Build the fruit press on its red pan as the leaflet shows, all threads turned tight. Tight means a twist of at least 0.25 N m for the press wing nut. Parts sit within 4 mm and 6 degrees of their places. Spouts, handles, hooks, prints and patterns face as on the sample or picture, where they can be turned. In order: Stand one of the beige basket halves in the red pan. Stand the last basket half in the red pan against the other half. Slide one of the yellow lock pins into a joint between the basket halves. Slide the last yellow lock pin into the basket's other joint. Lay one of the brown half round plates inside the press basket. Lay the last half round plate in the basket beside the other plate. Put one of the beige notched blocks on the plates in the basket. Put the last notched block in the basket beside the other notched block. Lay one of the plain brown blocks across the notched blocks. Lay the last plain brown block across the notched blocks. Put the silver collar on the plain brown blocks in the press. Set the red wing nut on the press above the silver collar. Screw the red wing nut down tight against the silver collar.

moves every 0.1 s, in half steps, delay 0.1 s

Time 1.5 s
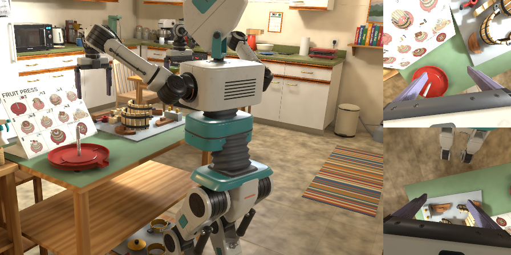C518 R486594712500600500421500439128e559538729 L394601660500600500579500561128e419530589

hold
B500500502
B500500505
B500500511
B500500517
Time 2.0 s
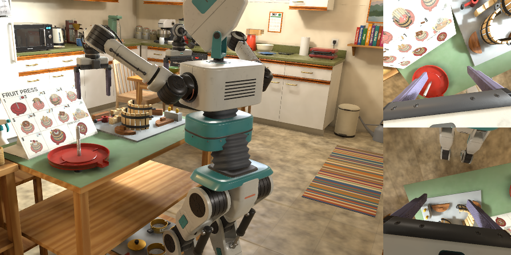C518 R485594712500600500421500438128e558538729 L393601658500600500578500562128e419530588

B501500523
L499500498 B501500528
B501500533
R500500498 B501500538
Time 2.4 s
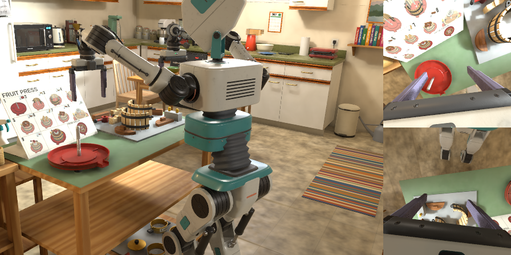C518 R478594708500600500426500432128e550538730 L390601647500600500573500568128e421530580

B501500543
B501500547
R498500500 L500500498 B501500552
B501500557
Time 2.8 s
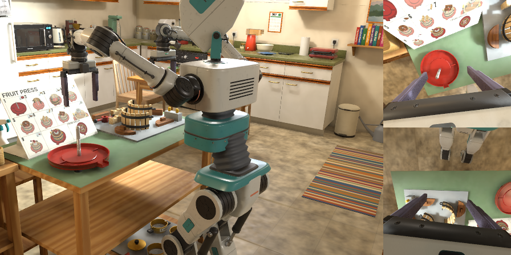C518 R466594699500600500436500423128e535538731 L387601627500600500564500577128e427530566

B501500561
R500500498 B501500564
B502500568
B502500571
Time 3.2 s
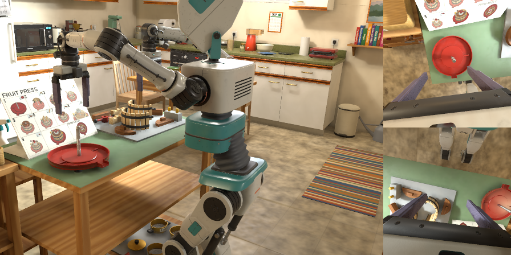C518 R451594683500600500452500412128e513538728 L388601598500600500548500588128e438530546

B502500574
L500500498 B502500576
B502500579
B502501581
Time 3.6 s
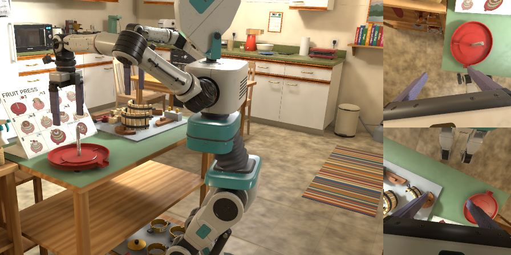C518 R437594662500600500473500404128e488538720 L395601564500600500526500596128e456530525

B502501582
B501500583
B501500584
B502500585
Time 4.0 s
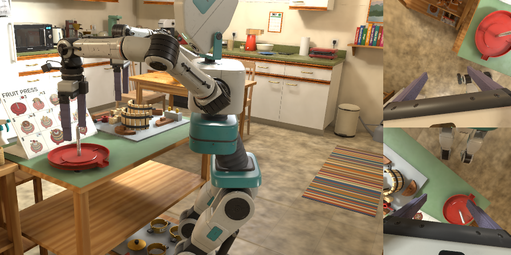C518 R428594635500600500499500400128e463538704 L413601529500600500501500600128e480530508

B502500585
B502500584
B502500583
B502500582
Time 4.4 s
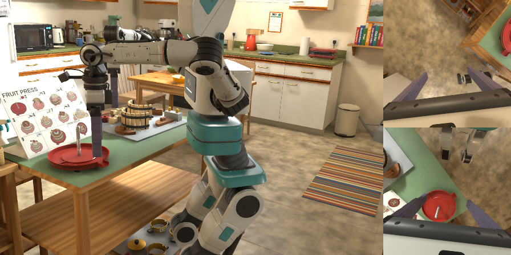C518 R426594606500600500524500403128e442538682 L439601500500600500475500597128e510530497

B502500581
B502500580
B502500578
B501500575
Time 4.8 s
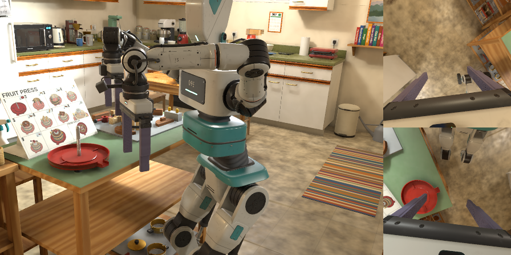C518 R432594579500600500548500412128e428538657 L470601480500600500452500588128e540530494

B501500571
B502500568
B502500565
L498500501 B501501562
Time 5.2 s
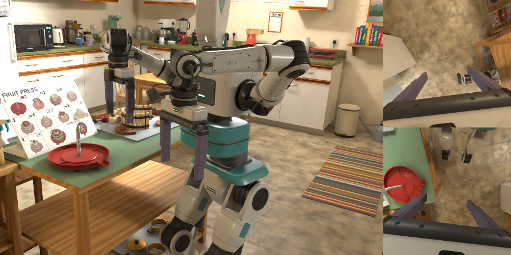C518 R442594557500600500566500424128e422538632 L500601468500600500434500575128e567530497

B501501558
B501500554
B501499549
B501500544
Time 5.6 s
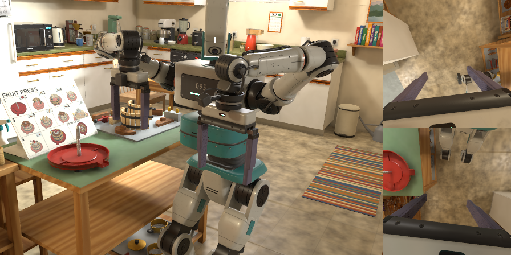C518 R453594541500600500578500437128e420538610 L526601464500600500422500563128e587530505

B501500539
R500500500 B501500534
L498500500 B501500529
R498500502 B501500524
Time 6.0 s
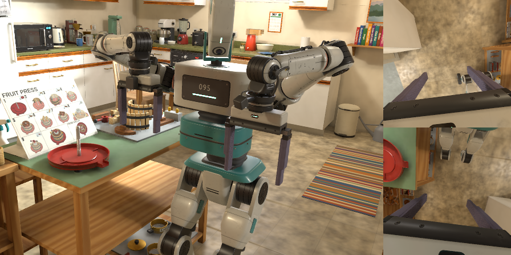C518 R462594532500600500584500446128e422538596 L544601464500600500415500553128e600530512

B500500518
R498500500 L498500500 B500500513
B500500507
B498500501
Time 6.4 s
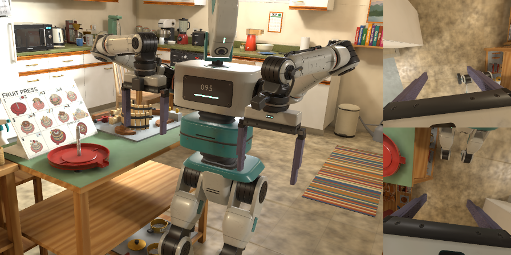C518 R466594529500600500587500451128e423538590 L551601465500600500413500549128e606530516

B487500492
B471501482
B457501475
B451501472
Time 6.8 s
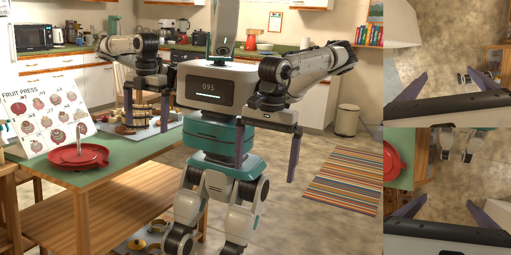C518 R467594538500600500585500448128e425538597 L550601471500600501414500552128e606530519

R500498502 B455501474
L498502498 B467501481
R500502496 B484500490
L500504496 B497500492
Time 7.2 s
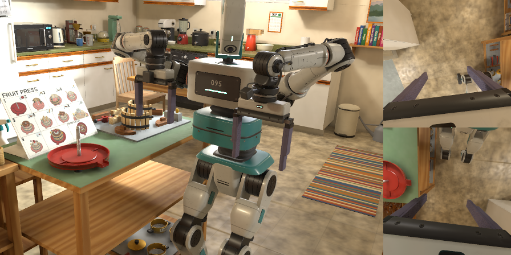C518 R471594559500600499582500442128e434538622 L549600486500600500418500558128e609530530

B503500482
R498502500 L498500498 B504500466
L496498502 B503500452
B502500441
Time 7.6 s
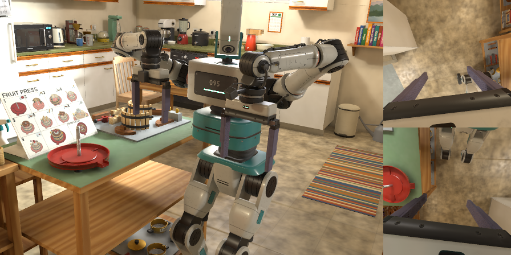C518 R465594563500600500577500436128e433538628 L537601485500600500423500563128e603530527

R498500502 L498500500 B503500434
L498500500 B503500432
B503499436
B503499443
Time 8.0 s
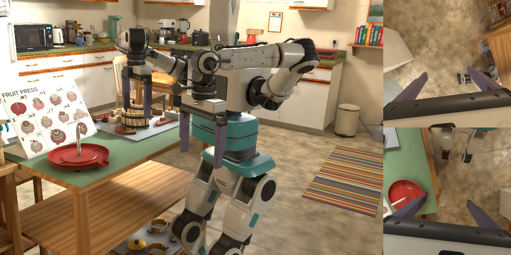C518 R451594581500600500563500422128e433538650 L505601489500600500437500578128e579530517

B502500454
R501500497 L502500499 B501500468
L504500498 B501500485
R501498497 L505500498
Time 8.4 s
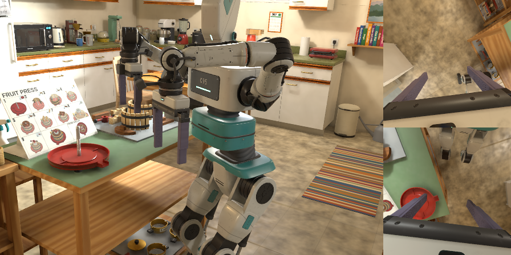C518 R444594593500600500553500415128e435538666 L487601495500600500447500585128e560530513

R501500497
hold
hold
hold
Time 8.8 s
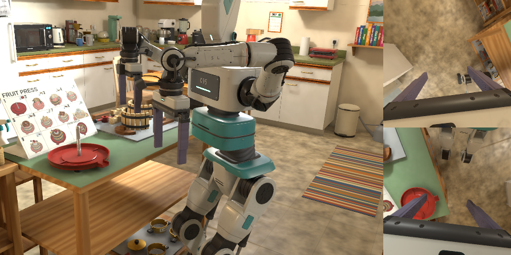C518 R444594592500600500553500415128e435538666 L488601495500600500447500585128e560530513

hold
hold
E490499
E466495
E434491
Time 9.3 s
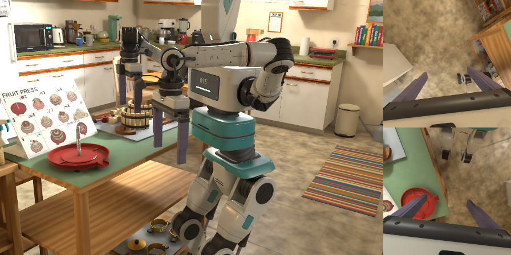C518 R444594592500600500553500415128e435538666 L487601495500600500447500585128e560530513

E402486
E376483
E360481
E356481
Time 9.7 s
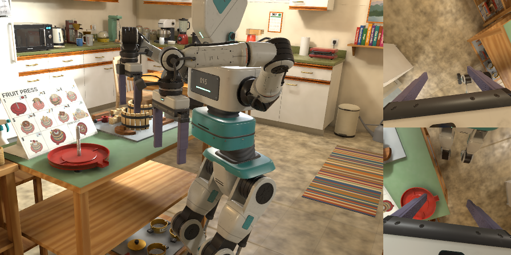C518 R444594592500600500553500415128e435538666 L487601495500600500447500585128e560530513

E364482
E385484
E415488
E451493
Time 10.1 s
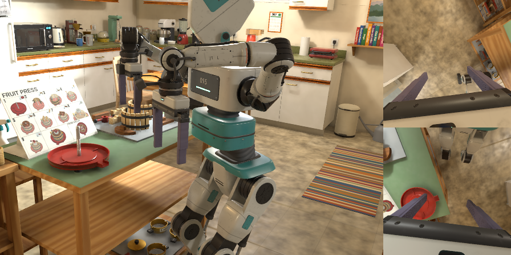C518 R444594592500600500553500415128e435538666 L487601495500600500447500585128e560530513

hold
hold
hold
hold
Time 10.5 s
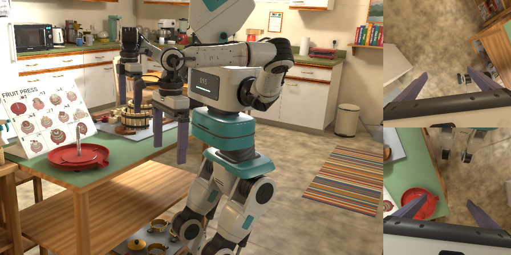C518 R444594592500600500553500415128e435538666 L487601495500600500447500585128e560530513

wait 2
R498496512500502500500
R496492528500506500500
R490494556500514500500
R486500576500520500500
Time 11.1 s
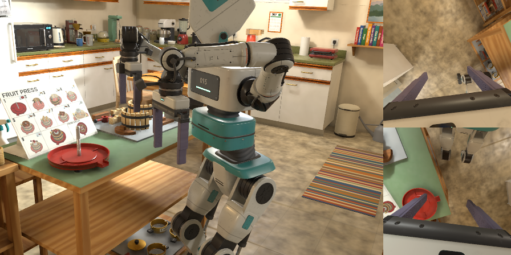C518 R444593595500600500551500414128e435538669 L487601495500600500447500585128e560530513

R486504578500520500500
R488506570500516500460
R492506554502512498460e502504552
R494506538502510498460
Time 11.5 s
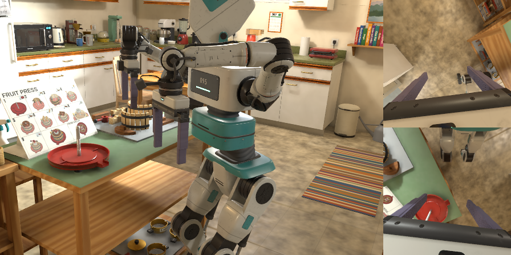C518 R441594611500600499538499408128e433540685 L487601495500600500447500585128e560530513

R494506532502508500500
R494504530500508500460
R494504530500508500460
R494504532500506500460
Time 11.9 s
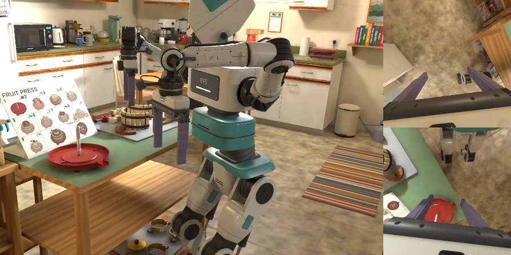C518 R439595619500600500532499405088e434541693 L487601495500600500447500585128e560530513

R494504532502506500460
R494506530502508500463
R494506530500508500500
R494506536500508500500
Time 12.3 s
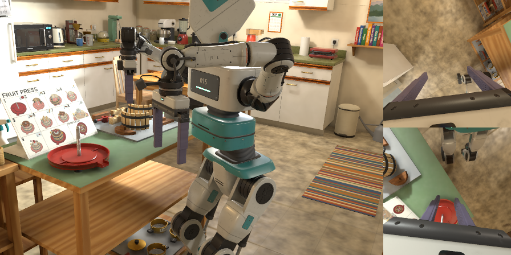C518 R438596626500600500527500404042e434543699 L487601495500600500447500585128e560530513

R492510550500512500500
R490514566500516500500
R484518586500520500500e528528580
R481520598502524500500
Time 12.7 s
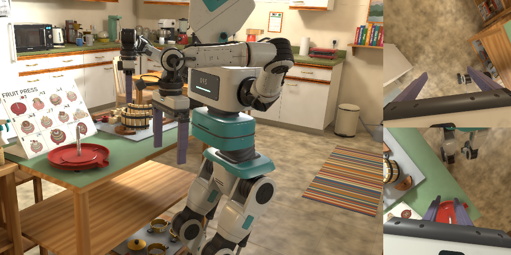C518 R436598637500600499518499402042e436548710 L487601495500600500447500585128e560530513

R481522604502526500500
R481526604502526500500
R481526604500526500500
R481526604502524500500
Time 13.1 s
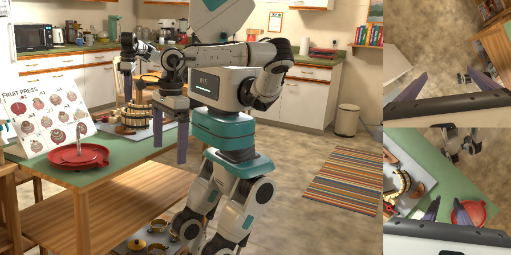C518 R432603659500600499499499400042e446558730 L487601495500600500447500585128e560530513

R481528604502524500500
R481532602502526500500
R481534602502526500500
R479534602502524500500
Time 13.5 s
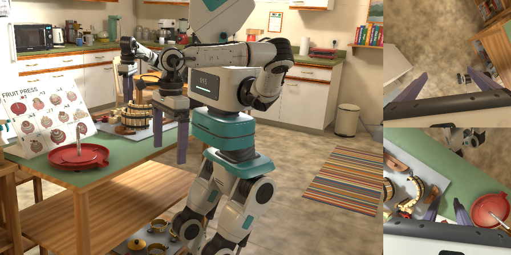C518 R428610682500600499479499402042e459572744 L487601495500600500447500585128e560530513

R479538600502524500500
R481542596502524500500
R484548586502520500500e558516522
R486550574502516502500e556494520
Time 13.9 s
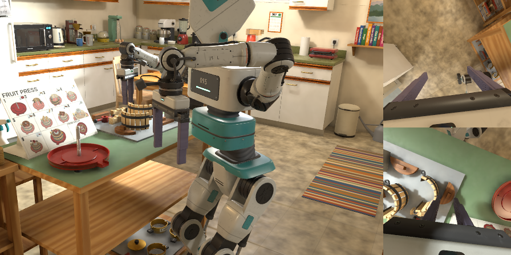C518 R424618704501600499461499408042e474581751 L487601495500600500447500585128e560530513

R490540548502512502500e540486514
R496530524e524490508
R498516506
R498506500
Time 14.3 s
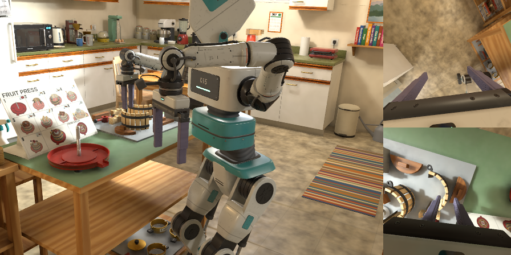C518 R422628715500600500453500412042e483579755 L487601495500600500447500585128e560530513

hold
R500500500
hold
hold
R500512500500502500500
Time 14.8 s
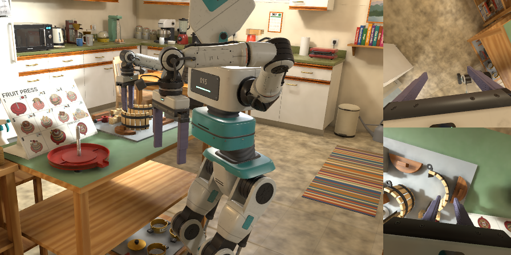C518 R422628715500600500454500411042e483579755 L487601495500600500447500585128e560530513

R502528500
R502544500
R500550500
R500544500
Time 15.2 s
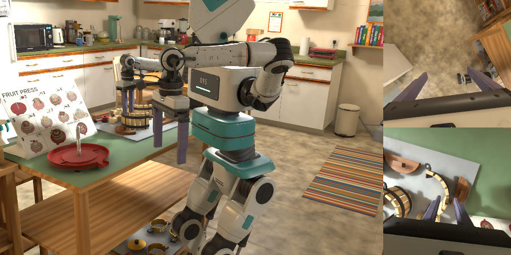C518 R422635715500600500453500412042e484579755 L487601495500600500447500585128e560530513

R500532500
R500516500
hold
hold
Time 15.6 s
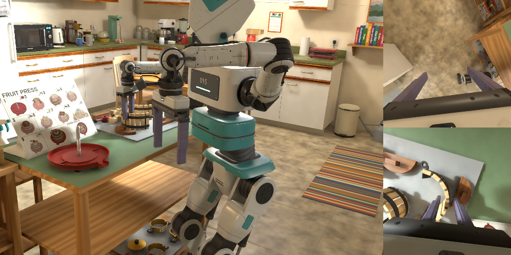C518 R422641715500600500453500412042e485579755 L487601495500600500447500585128e560530513

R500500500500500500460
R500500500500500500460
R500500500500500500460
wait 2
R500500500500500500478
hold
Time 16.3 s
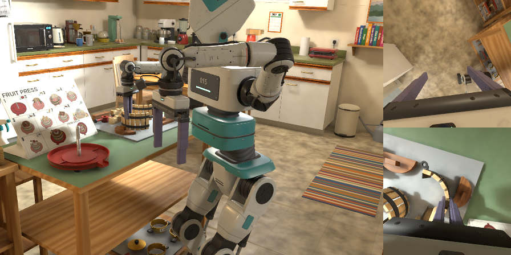C518 R422641715500600500453500412010e485579755 L487601495500600500447500585128e560530513

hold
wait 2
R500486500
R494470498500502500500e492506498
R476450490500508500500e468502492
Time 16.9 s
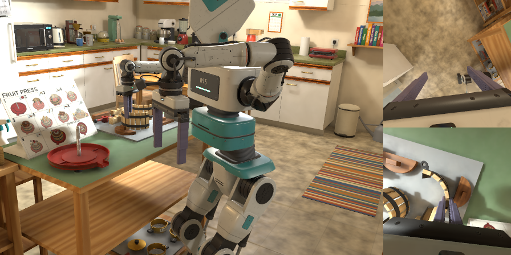C518 R422639715500600500453500412010e485579755 L487601495500600500447500585128e560530513

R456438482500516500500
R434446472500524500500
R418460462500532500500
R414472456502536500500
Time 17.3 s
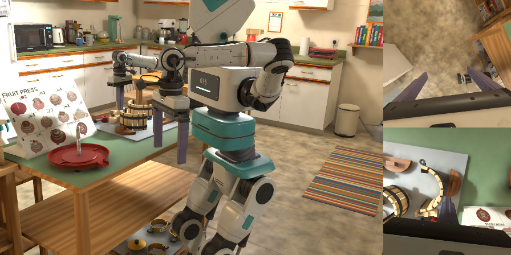C518 R411628710500600500440500420000e475577752 L487601495500600500447500585128e560530513

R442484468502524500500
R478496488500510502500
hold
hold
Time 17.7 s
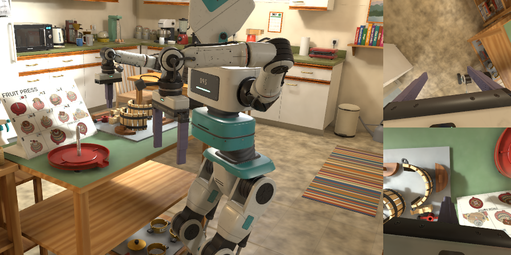C518 R401625705500600500429500430000e461573745 L487601495500600500447500585128e560530513

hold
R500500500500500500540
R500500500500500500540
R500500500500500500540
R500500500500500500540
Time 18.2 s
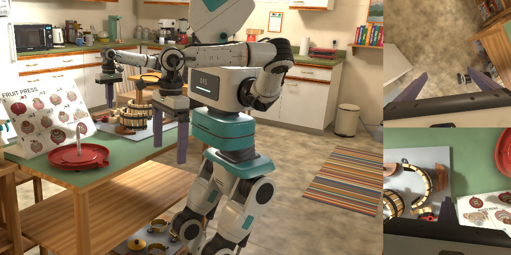C518 R401625705500600500429500430000e462573746 L487601495500600500447500585128e560530513

R500500500500500500540
R500500500500500500526
hold
hold
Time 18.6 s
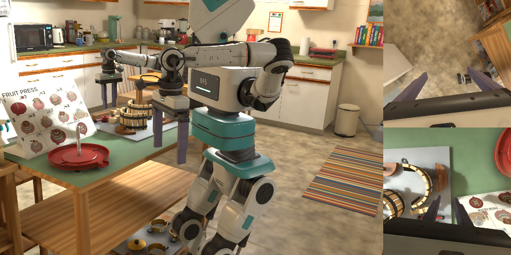C518 R401625705500600500429500430042e462573746 L487601495500600500447500585128e560530513

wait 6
R508496504500498500500
R520492510500494500500
R542498518500486500500
R558510526500480500500
R566522530500478500500
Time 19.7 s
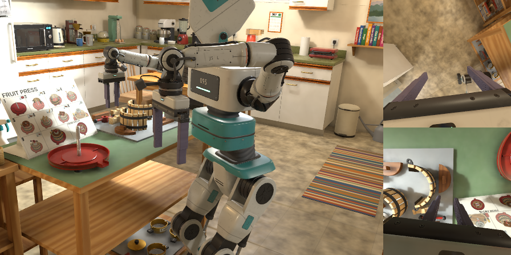C518 R405624707500600500433500426042e466574748 L487601495500600500447500585128e560530513

R562528528500480498500
R544526520500486498500
R524520512500492498500
R510510504
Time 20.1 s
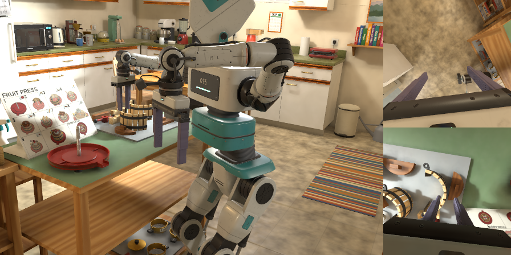C518 R418629713499600500444500417042e479577754 L487601495500600500447500585128e560530513

hold
R500500500500500500500
hold
hold
R500510502e502508500
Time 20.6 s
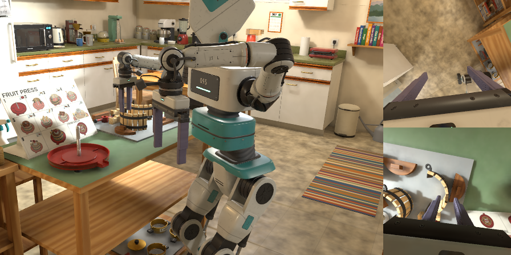C518 R419631713500600500445500416042e481577754 L487601495500600500447500585128e560530513

R500522502
R500536502
R500544500
R500536500
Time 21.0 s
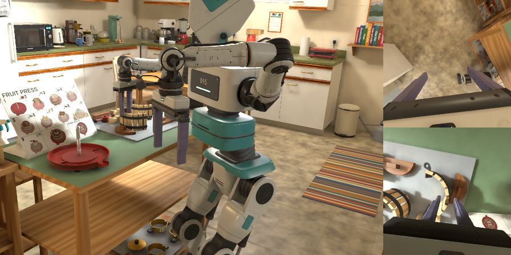C518 R419637714500600500445500416042e482578754 L487601495500600500447500585128e560530513

R500524500
R500512500
hold
R500500500
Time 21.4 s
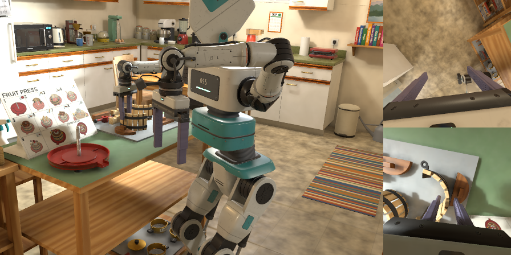C518 R419641714500600500445500416042e482577755 L487601495500600500447500585128e560530513

R500500500500500500460
R500500500500500500460
R500500500500500500460
R500500500500500500470
hold
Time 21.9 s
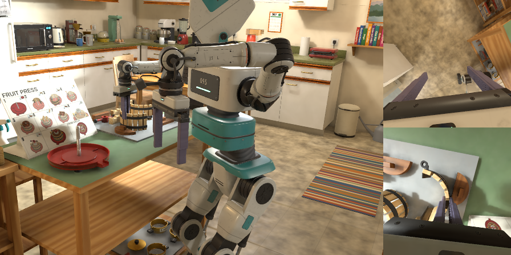C518 R419641714500600500445500416010e482577755 L487601495500600500447500585128e560530513

hold
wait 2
R500486500
R498470498
R488448494500504500500
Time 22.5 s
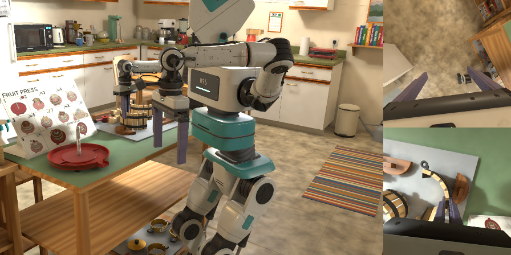C518 R419639714500600500445500416010e482577755 L487601495500600500447500585128e560530513

R472432490500510500500
R448436480500518500500
R424450468502526500500
R414466458502532500500
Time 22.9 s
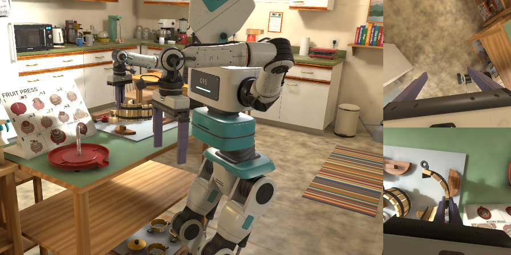C518 R411627710500600500437500422010e474576752 L487601495500600500447500585128e560530513

R414478452500536500500
R418486448500536502500
R422490446502536502500
R428494442502536502500e436482440
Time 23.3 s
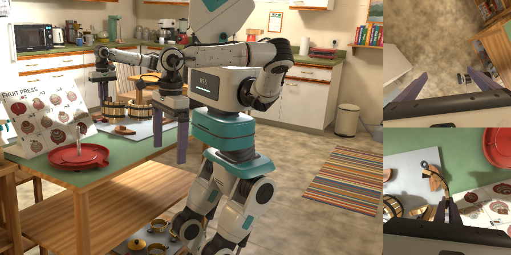C518 R392622700501600500418501442010e455572741 L487601495500600500447500585128e560530513

R434498440500536502500e440480438
R440498436500536502500e448484438
R446502432500536502500e450488434
R454504428500536502500
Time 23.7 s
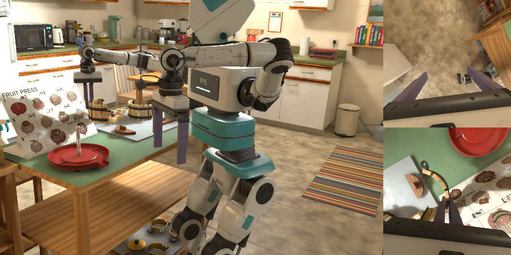C518 R378622686501600500406501467010e442568727 L487601495500600500447500585128e560530513

R460506426500536502500
R466506422500536502500
R472508420500536500500
R480510416500536500500
